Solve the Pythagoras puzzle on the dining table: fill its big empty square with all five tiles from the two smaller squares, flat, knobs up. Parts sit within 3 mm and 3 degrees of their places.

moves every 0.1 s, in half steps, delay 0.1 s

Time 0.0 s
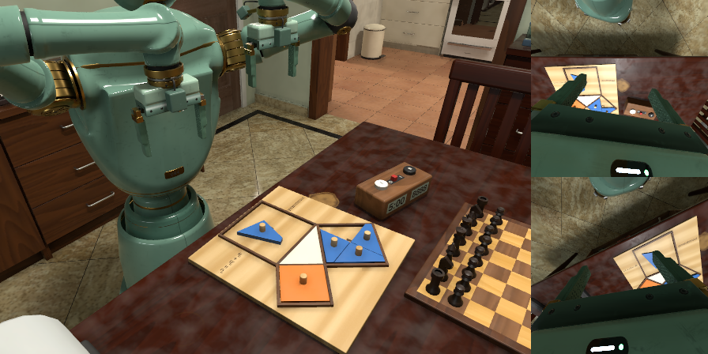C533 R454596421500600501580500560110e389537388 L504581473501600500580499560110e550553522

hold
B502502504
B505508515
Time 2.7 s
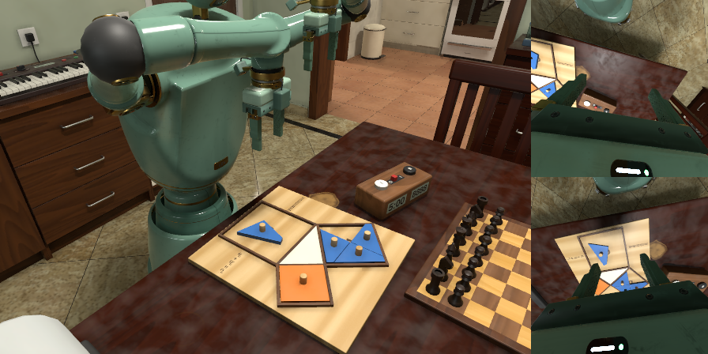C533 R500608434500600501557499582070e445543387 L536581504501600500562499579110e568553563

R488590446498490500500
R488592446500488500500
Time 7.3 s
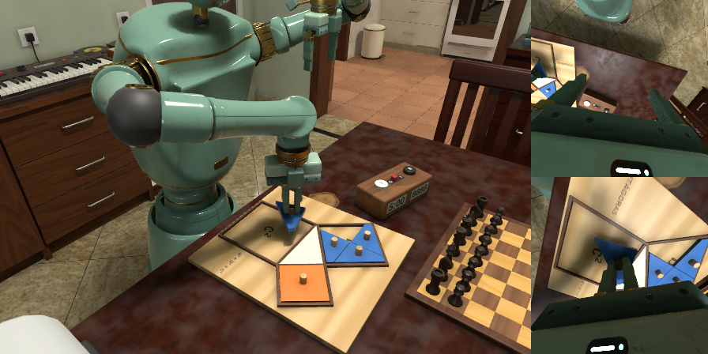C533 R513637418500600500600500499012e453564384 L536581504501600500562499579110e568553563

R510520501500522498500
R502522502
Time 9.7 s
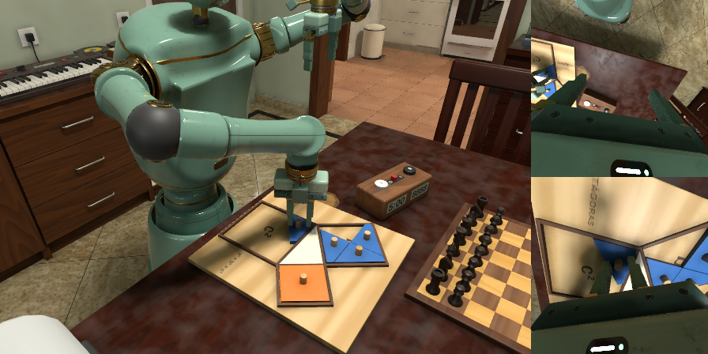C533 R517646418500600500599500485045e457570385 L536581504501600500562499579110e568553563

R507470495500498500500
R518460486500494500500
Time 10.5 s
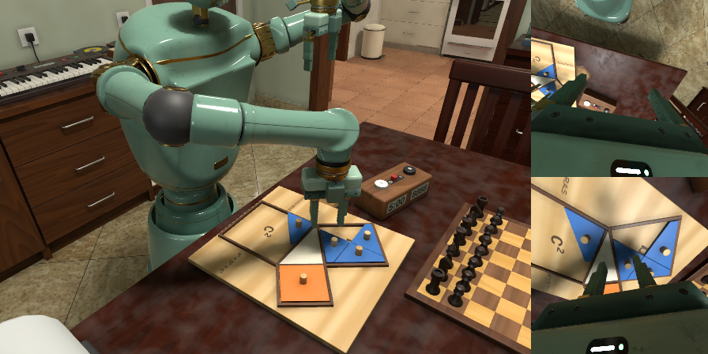C533 R534638404500600501599500513045e465566390 L536581504501600500562499579110e568553563

R553504458498468498500
R547506463498472500500
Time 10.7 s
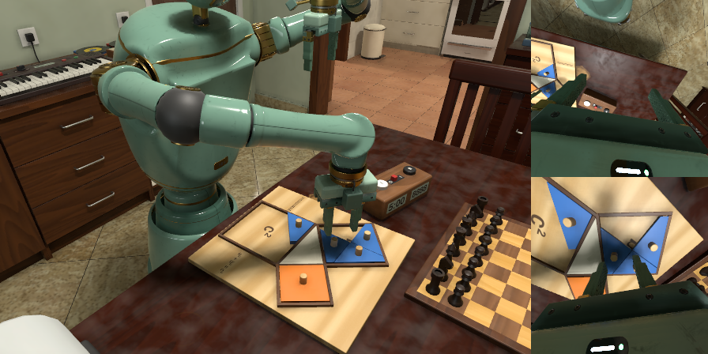C533 R541639399500600500596500528045e469568394 L536581504501600500562499579110e568553563

R536508472500478500500
R524508481500486498500
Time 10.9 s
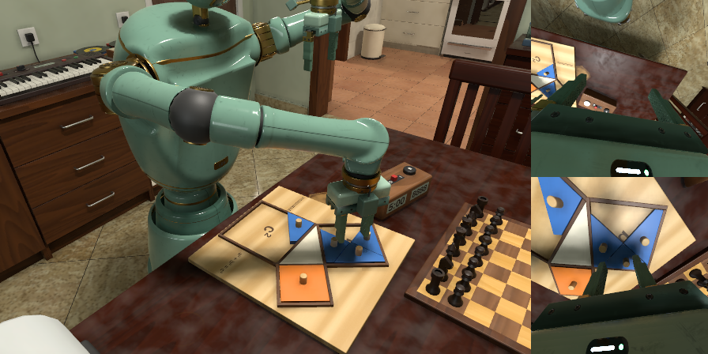C533 R544640396500600501594500534045e473569397 L536581504501600500562499579110e568553563

R513506490498494498500
R505502495
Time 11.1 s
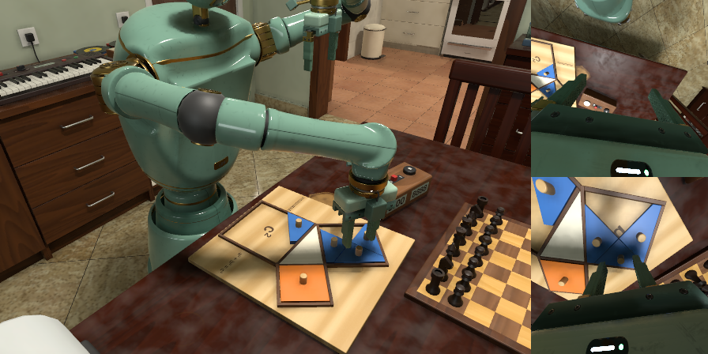C533 R545640395500600500593500536045e474570398 L536581504501600500562499579110e568553563

hold
hold
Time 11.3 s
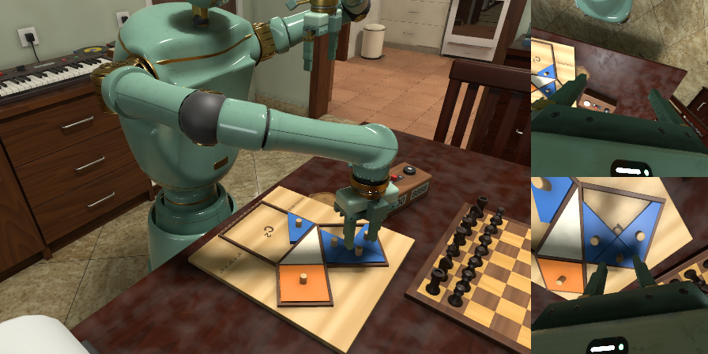C533 R546640395500600500593500536045e475570398 L536581504501600500562499579110e568553563

R500512500500500500488
R500524502
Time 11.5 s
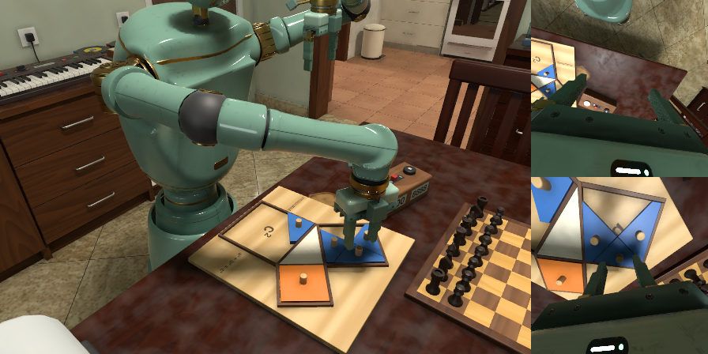C533 R546641395500600500593500536033e475571398 L536581504501600500562499579110e568553563

R500528502
R500524500
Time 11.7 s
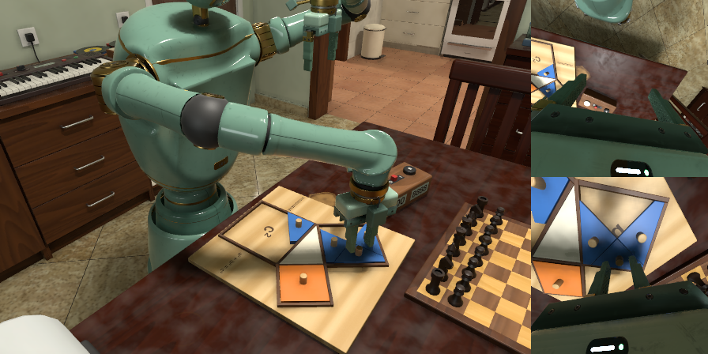C533 R546645395500600500593500536033e475573398 L536581504501600500562499579110e568553563

R500514500
hold
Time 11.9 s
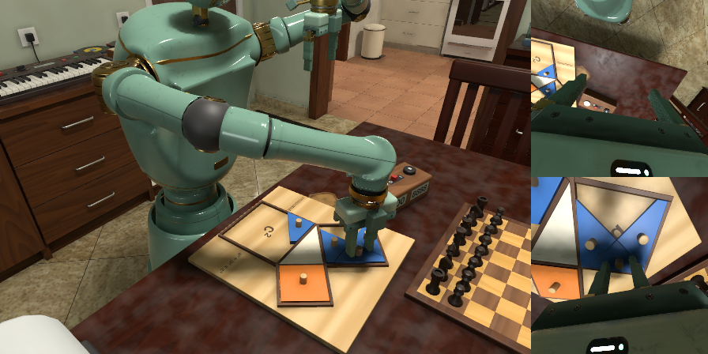C533 R546647395500600500593500536033e475574399 L536581504501600500562499579110e568553563

hold
R498498500500500500467
hold
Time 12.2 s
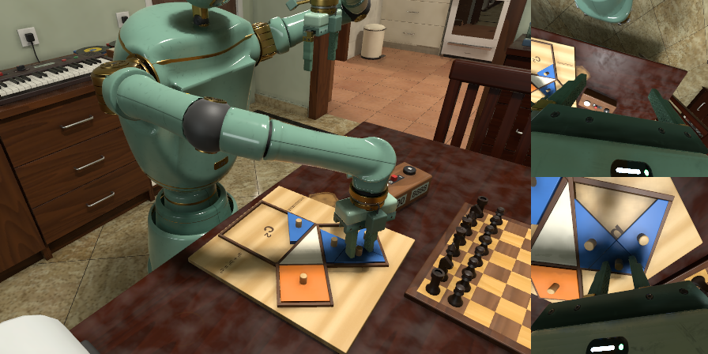C533 R546647395500600500593500536033e475574399 L536581504501600500562499579110e568553563

hold
hold
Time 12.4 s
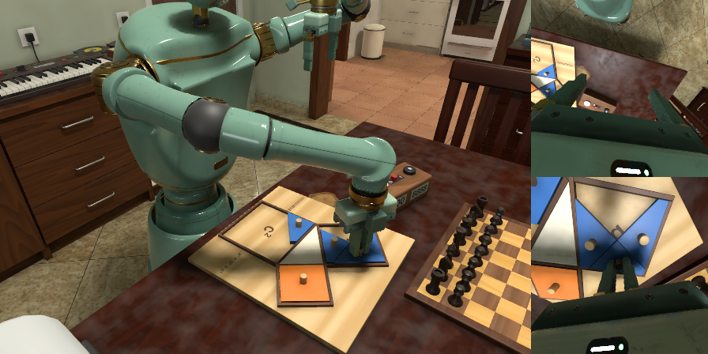C533 R546647395500600500593500536012e475574399 L536581504501600500562499579110e568553563

R500498502
R500490502
R500482502
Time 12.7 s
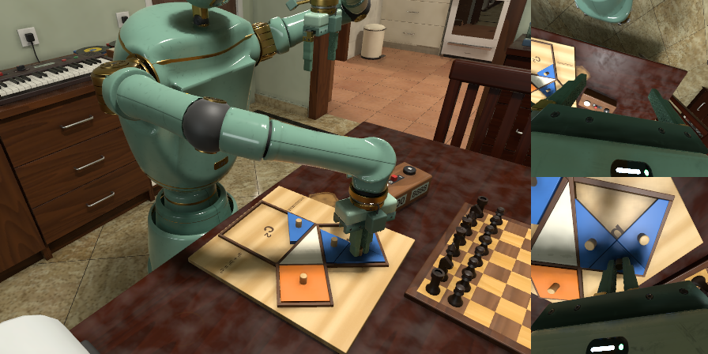C533 R546647395500600500593500536012e475574399 L536581504501600500562499579110e568553563

R498470502
R491460505
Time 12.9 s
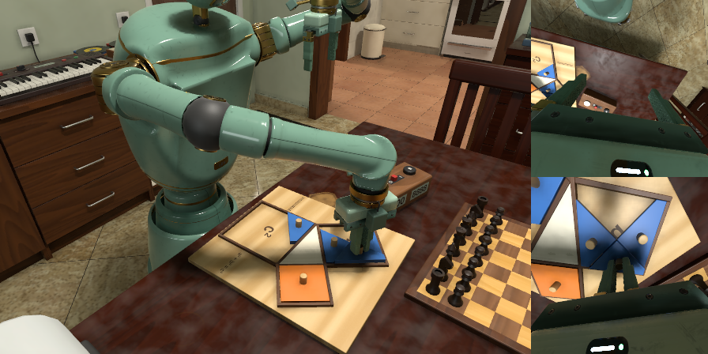C533 R546644395500600500593500536012e475572398 L536581504501600500562499579110e568553563

R471454521
R447460540
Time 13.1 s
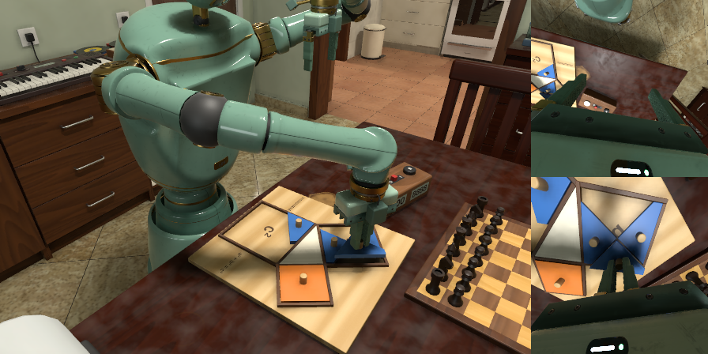C533 R545640396500600500593500536012e472568396 L536581504500600500562499579110e568553563

R429474554
R420490561
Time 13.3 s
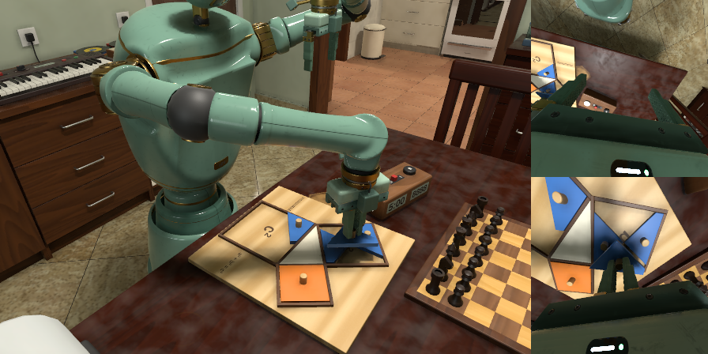C533 R536635402501600500593499536012e466564392 L536581504500600500562499579110e568553563

R418498565
R418500565
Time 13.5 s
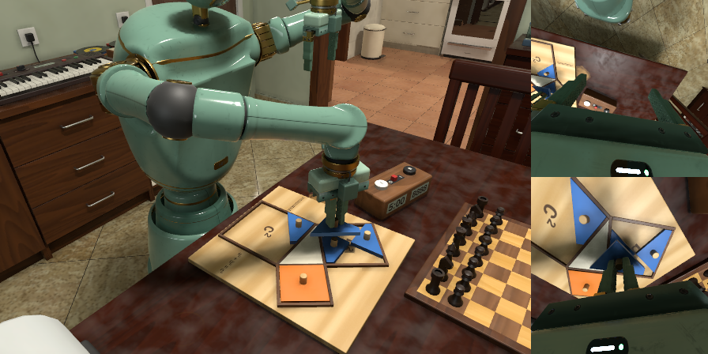C533 R529635407501600500593499536012e460563388 L536581504500600500562499579110e568553563

R418498565
R416500564
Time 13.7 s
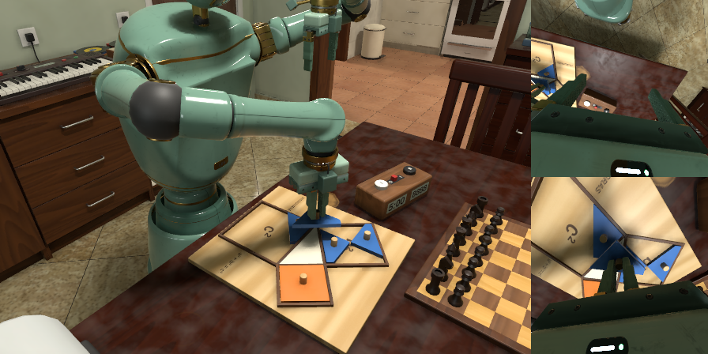C533 R521635414501600500593499536012e455562386 L536581504500600500562499579110e568553563

R418502565
R420504563
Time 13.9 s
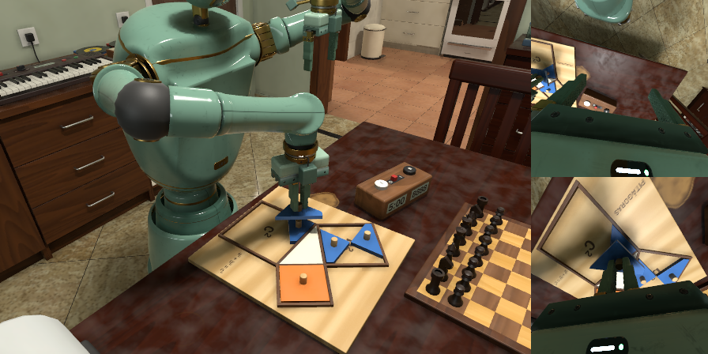C533 R512635421501600500593499536012e452561384 L536581504500600500562499579110e568553563

R429516554
R442526543
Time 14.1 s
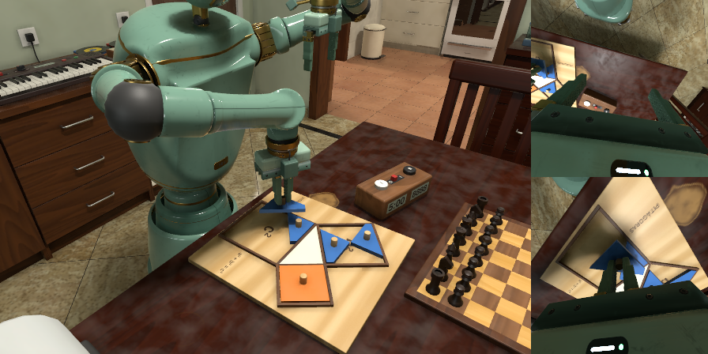C533 R504636428501600500593499536012e450562383 L536581504500600500562499579110e568553563

R467530526
R487526510
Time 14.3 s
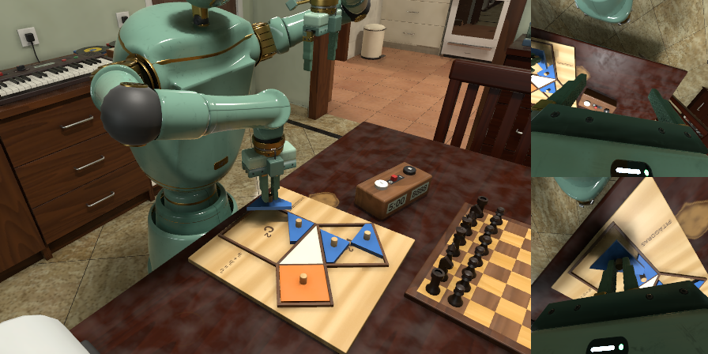C533 R498639432500600500593500536012e450564383 L536581504500600500562499579110e568553563

R498514504
hold
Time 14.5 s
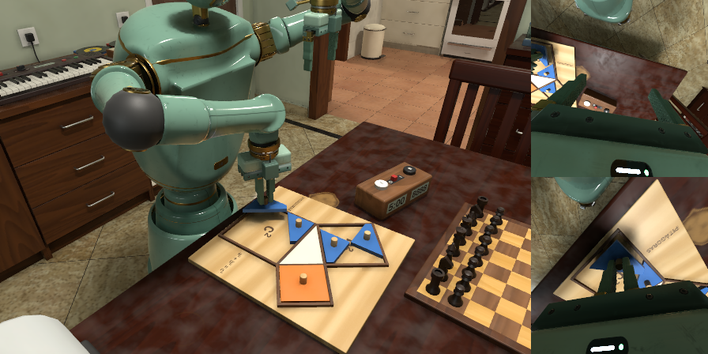C533 R498642433500600500593500536012e450565383 L536581504500600500562499579110e568553563

hold
R498500500
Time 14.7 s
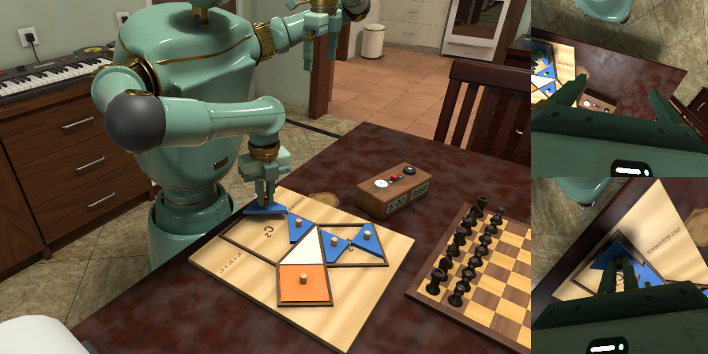C533 R498642433500600500593500536012e450565383 L536581504501600500562499579110e568553563

hold
R500504500
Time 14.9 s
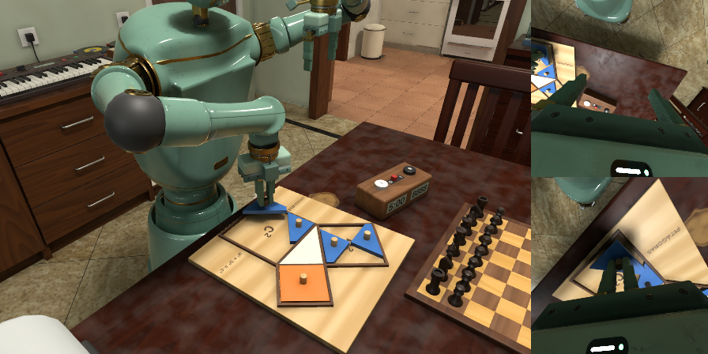C533 R498642433500600500593500536012e450565383 L536581504501600500562499579110e568553563

R500510500
R500514500
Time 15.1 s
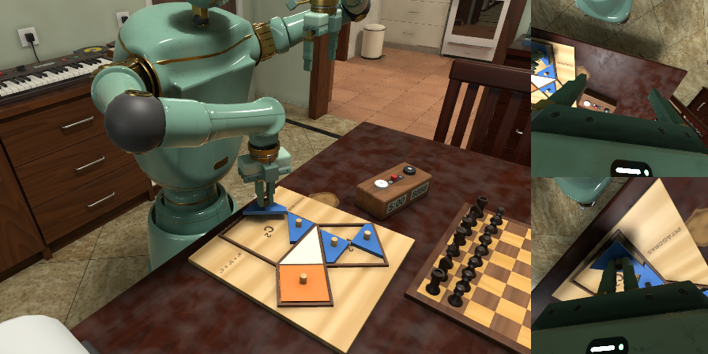C533 R498643433500600500593500536012e451566383 L536581504501600500562499579110e568553563

R500514500
R502512504
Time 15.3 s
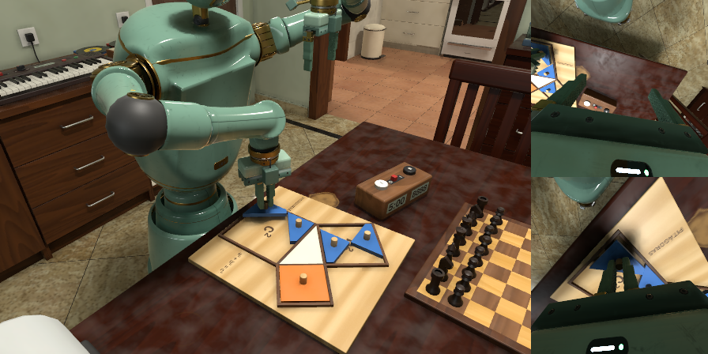C533 R498645433500600500593500536012e451567383 L536581504501600500562499579110e568553563

R501508510
R501506510
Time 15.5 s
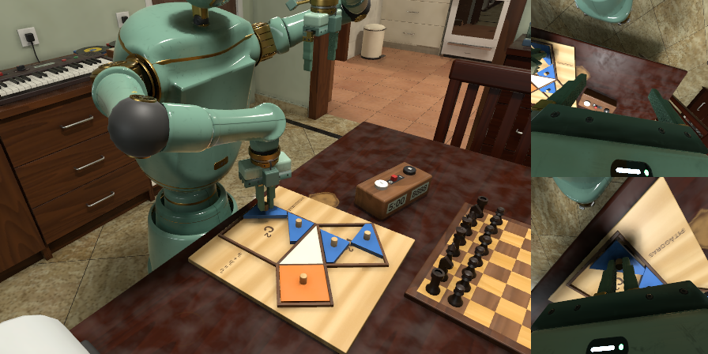C533 R498646433500600500593500536012e452567383 L536581504501600500562499579110e568553563

R499504508
R499502506
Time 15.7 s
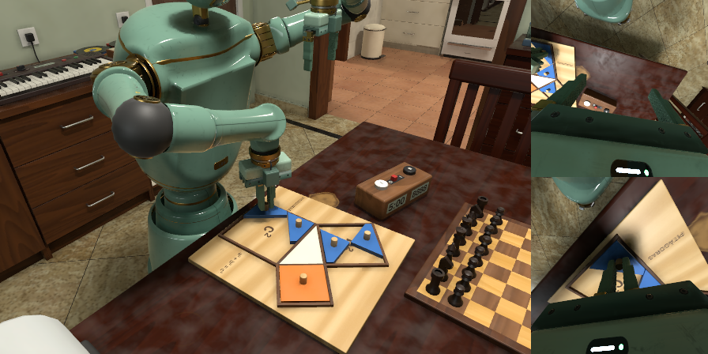C533 R498647434500600500593500536012e453568383 L536581504501600500562499579110e568553563

R500500504
hold
